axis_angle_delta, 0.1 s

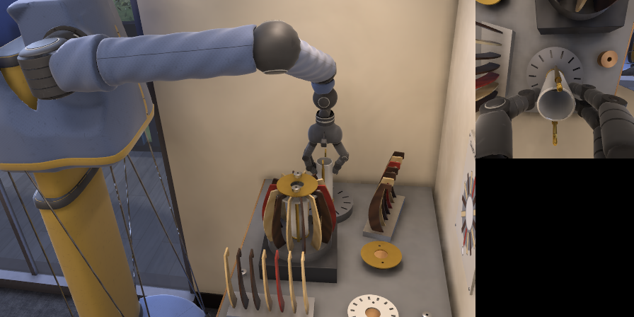R 747 127 171, -1 1 -100, -99 11 1, 46, tips 0 -34 176, 15 34 178, -15 34 178. Base. Camera 760 -1311 1071, -18 84 -51, 98 16 -10

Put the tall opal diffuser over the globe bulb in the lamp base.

position: 0.0 0.0 -0.5; gripper: 3.1; thumb: 0.0 2.5 -0.8; index: 0.0 -2.0 -0.5; middle: 0.0 -2.1 -0.6
base: 0.0 0.0 0.0
